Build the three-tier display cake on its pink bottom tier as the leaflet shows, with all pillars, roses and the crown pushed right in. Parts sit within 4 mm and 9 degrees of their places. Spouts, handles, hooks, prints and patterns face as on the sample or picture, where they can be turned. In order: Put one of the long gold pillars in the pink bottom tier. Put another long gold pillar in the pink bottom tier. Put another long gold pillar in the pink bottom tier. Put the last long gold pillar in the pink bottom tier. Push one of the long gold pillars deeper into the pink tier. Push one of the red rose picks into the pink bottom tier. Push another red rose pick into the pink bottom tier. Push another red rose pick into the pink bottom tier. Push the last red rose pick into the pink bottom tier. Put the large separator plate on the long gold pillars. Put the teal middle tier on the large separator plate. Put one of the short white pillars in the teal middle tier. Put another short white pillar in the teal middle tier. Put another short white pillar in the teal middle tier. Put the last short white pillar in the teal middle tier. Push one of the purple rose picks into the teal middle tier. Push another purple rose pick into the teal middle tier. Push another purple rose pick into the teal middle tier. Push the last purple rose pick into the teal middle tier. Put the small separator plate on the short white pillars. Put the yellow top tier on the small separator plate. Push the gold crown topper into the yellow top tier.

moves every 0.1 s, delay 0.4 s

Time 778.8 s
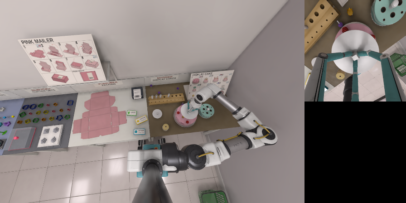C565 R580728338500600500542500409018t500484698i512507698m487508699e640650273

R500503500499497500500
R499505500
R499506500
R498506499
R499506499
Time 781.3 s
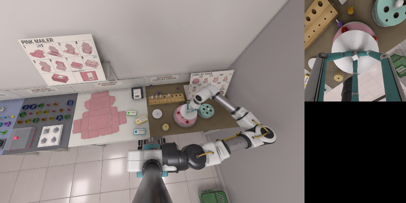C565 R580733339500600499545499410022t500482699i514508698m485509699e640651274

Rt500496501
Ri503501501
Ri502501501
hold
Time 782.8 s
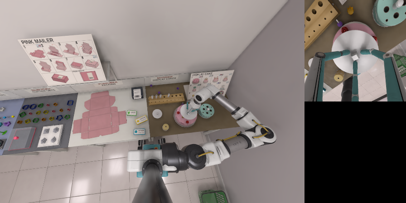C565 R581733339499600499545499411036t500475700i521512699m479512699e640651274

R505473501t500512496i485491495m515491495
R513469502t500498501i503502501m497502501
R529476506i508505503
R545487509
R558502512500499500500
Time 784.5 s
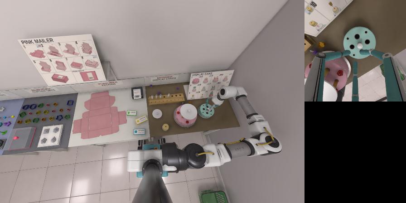C565 R632743351499600499547500412034t500477699i520512700m480512699e642652264

hold
hold
R498503499
R498508499
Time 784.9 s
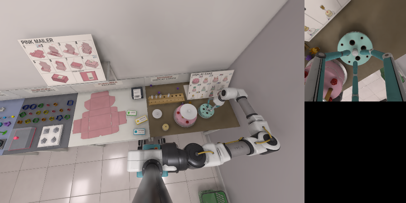C565 R635747351499600500547500412034t500477699i520512700m480512699e641653264

R498516499
R499521499
R499521499
R499518499
R499511499
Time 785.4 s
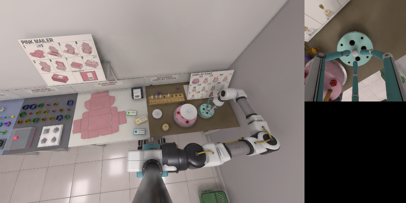C565 R635751351500600500547500412034t500477699i520512700m480512699e641653265

hold
hold
Rt500503500i498498500m501499500
Rt500508500i493496500m506496500
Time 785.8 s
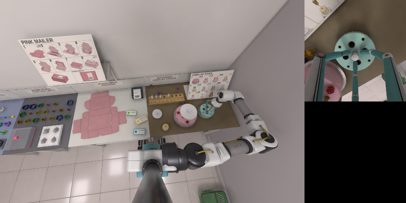C565 R635756351500600500547500412034t500477699i520512700m480512699e641654267

Rt500503500i499499500m501499500
Rt500505499i493496498m507496499
Rt500502500i498499500m501500500
Rt500504500i496498500m503498500
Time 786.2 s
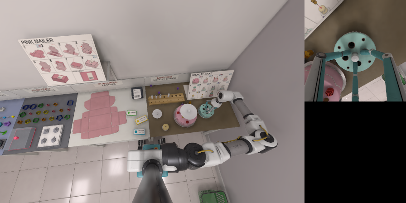C565 R635757351500600500547500412028t500480700i518510700m481511699e641654267

Rt500503501i498499501m503499501
Rt500503500
Rt500501500m501500500
Rt500506497i493496497m506496497
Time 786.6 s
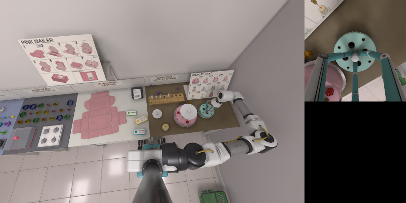C565 R635757351500600500547500412018t500485699i513507699m486508699e641654267

Rt500510496i487492495m511493495
hold
R499496499t500510497i486492494m513492495
R498489499t500511496i486491494m514492494
R498479499i485491494
R497463499501503499500m515491494
R496447498500505499500t500512496i484491493
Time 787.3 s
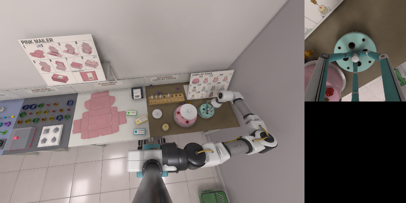C565 R635757351500600500547500412013t500487699i511506699m488507699e641654267

R491435497500509500500t500513495i482489492m517490493
R483431495500512500500t500514495i481489491m518489492
R474432493500516500500
R465435492500518500500
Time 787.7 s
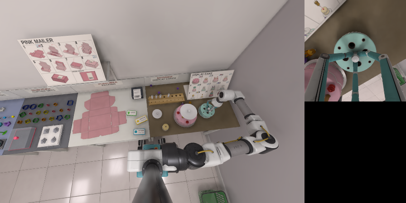C565 R635750351500600500546500411013t500488698i511506699m488507699e641653264

R455441489499519500500m519489492
R447449487499519500500
R440458485499519500500
R435467484500519500500
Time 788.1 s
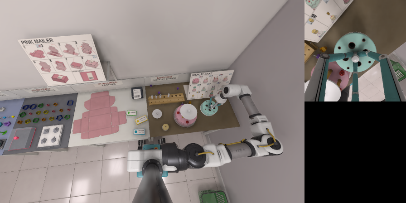C565 R630729350500600501533501406012t500488698i510507699m488507699e642650261

R431475483500519500500
R430483483500518500500
R432491484499516501500
R437498484499513501500
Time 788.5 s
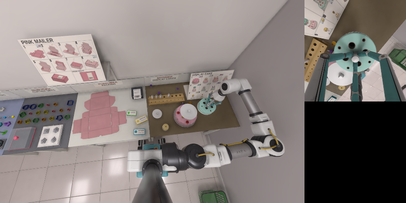C565 R613713346501600500512500401012t500488698i510507699m488507699e642649263

R452505488499510501500
R468509491
R483508495500504501500
hold
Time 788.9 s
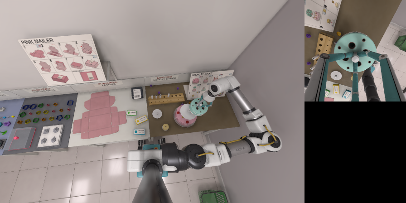C565 R591708341501600501492501400012t500488698i510507699m488507699e640649271

Re501490496
R498499499500500500500
hold
hold
